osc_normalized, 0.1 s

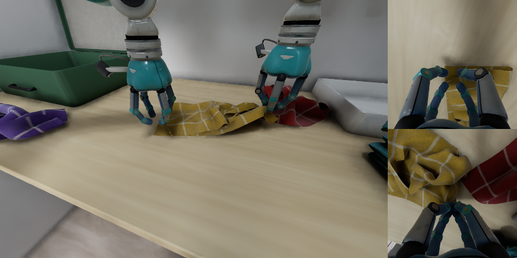R 470 -169 861, 1 0 -100, -47 -88 0, 0, tips 0 -6 122, 4 0 123, 0 5 122, -6 0 122. L 443 100 842, 0 0 -100, 70 71 0, 27, tips 0 21 122, 20 0 121, 0 -19 122, -20 0 121. Base. Head 2 36. Camera 165 3 1011, 81 3 -59, 4 -100 0

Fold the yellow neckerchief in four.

[0.000, 0.000, 0.000, 0.000, 0.000, 0.000, 0.99, 0.000, 0.000, 0.000, 0.000, 0.000, 0.000, 0.000, 0.000, 0.000, 0.000, 0.000, 0.000, 0.000, -0.005, -0.028, 0.000, 0.000, 0.000, 0.83, 0.000, -0.050, -0.025, -0.069, 0.000, -0.035, 0.000, 0.071, -0.038, 0.069, 0.000, -0.035, 0.000, 0.000, 0.000, 0.000, 0.000]
